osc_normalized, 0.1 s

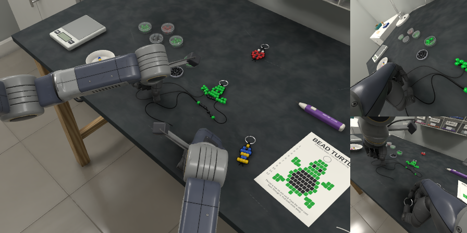R 480 18 12, -11 41 -91, 97 25 0, 11, tips 18 28 107, 18 64 108, 6 44 67, -10 42 60, -21 41 54. L 565 231 8, 0 0 -100, -47 -88 0, 8, tips 17 -30 107, 18 -63 108, 6 -44 73, -10 -41 62, -22 -40 56. Camera 130 -332 711, 45 49 -75, 71 -70 -4

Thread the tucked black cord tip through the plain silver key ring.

[0.000, 0.000, 0.000, 0.000, 0.000, 0.000, 0.86, 0.000, 0.000, 0.000, 0.000, 0.000, 0.000, 0.000, 0.000, 0.000, 0.000, 0.000, 0.000, 0.000, 0.000, 0.000, 0.002, -0.002, -0.012, 0.000, 0.000, 0.000, 0.82, 0.000, 0.000, 0.000, 0.000, 0.000, 0.000, 0.000, 0.000, 0.000, 0.000, 0.000, 0.007, 0.000, 0.000, 0.000]
